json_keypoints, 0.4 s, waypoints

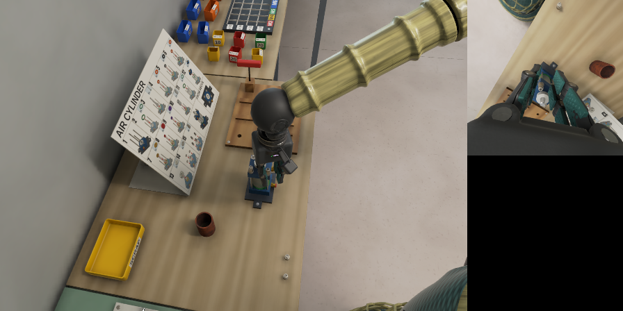R 597 -137 173, 0 0 -100, 76 65 0, 26. Base. Camera 403 276 921, 33 -46 -83, -86 -51 -7
{"arm": {"points": [597.3, -137.1, 293.2, 579.9, -152.1, 173.2, 614.6, -122.2, 173.1]}, "base": [0.0, 0.0, 0.000]}

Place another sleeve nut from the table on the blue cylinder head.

{"arm": {"points": [533.5, -81.4, 302.0, 526.9, -103.5, 182.1, 538.7, -59.2, 182.0]}, "base": [1.0, 0.0, 0.001]}
